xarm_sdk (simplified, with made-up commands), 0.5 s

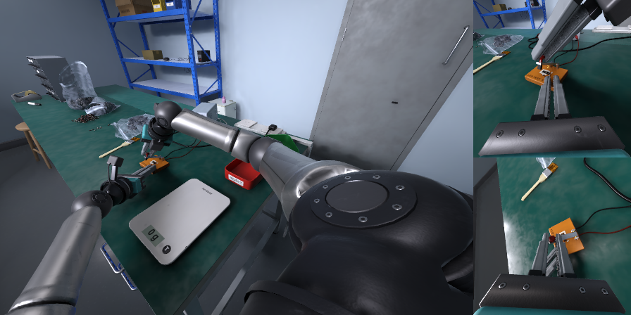R 609 -272 72, 69 11 -72, -36 -81 -46, 13. L 582 -254 25, 52 -80 -28, -84 -54 -1, 5. Camera 62 -70 389, 50 -66 -57, -80 -61 0
right.set_servo_cartesian([609.1, -272.0, 71.7, -147.1, -31.2, -42.6])
right.set_gripper_position(136)
left.set_servo_cartesian([582.4, -253.8, 25.4, -178.9, -73.5, -58.2])
left.set_gripper_position(58)

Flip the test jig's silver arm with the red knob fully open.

right.set_servo_cartesian([609.1, -288.3, 81.4, -139.6, -18.7, -60.7])
right.set_gripper_position(99)
left.set_servo_cartesian([581.3, -251.7, 10.8, -179.8, -71.4, -57.5])
left.set_gripper_position(82)
